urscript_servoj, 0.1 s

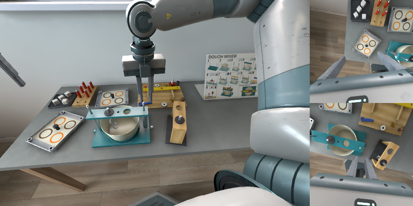R joints 126 34 -106 122 -62 79 -87, 463 -125 263, 1 1 -100, -21 -98 -1, 24. L joints 118 44 -105 72 -72 100 -152, 679 388 311, 0 0 -100, 0 -100 0, 128. Torso joints 639. Base. Head -22 44. Camera 132 -30 568, 66 -27 -70, -37 -93 0
servoj([2.2026, 0.5953, -1.8456, 2.1292, -1.0868, 1.3875, -1.5101]) # right
rq_move(207) # right
servoj([2.0569, 0.7611, -1.8302, 1.2603, -1.2648, 1.7536, -2.6583]) # left
rq_move(0) # left
set_torso([0.639])
set_base([0.000, 0.000, 0.0000])
set_head([-0.3838, 0.7667])

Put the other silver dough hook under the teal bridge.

servoj([2.2350, 0.7605, -1.8469, 2.2585, -1.0864, 1.4379, -1.6002]) # right
servoj([2.0577, 0.7602, -1.8303, 1.2596, -1.2652, 1.7545, -2.6583]) # left
set_base([0.000, 0.000, 0.0004])
set_head([-0.3813, 0.7669])
